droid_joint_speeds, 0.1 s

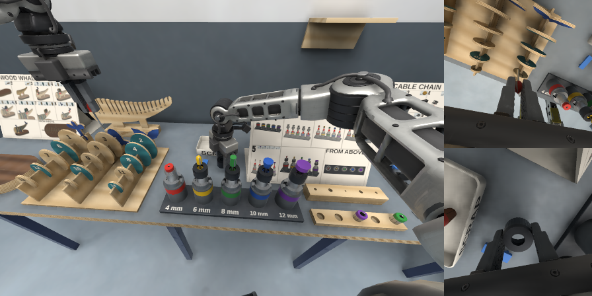R joints 93 23 -109 80 -84 72 -55, 505 -101 51, 1 0 -100, -94 -35 -1, 40. L joints 111 33 -96 62 -77 103 -155, 547 244 287, 0 0 -100, -8 -100 0, 10. Torso joints 431. Base. Camera 122 -18 462, 73 -16 -66, -21 -98 0

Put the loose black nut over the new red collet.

[0.29, 0.02, 0.21, 0.14, 0.18, 0.33, -0.46, 0.73, 0.00, -0.01, 0.00, -0.01, 0.00, 0.00, 0.00, 1.00, -0.001, 0.000, 0.000, 0.00]
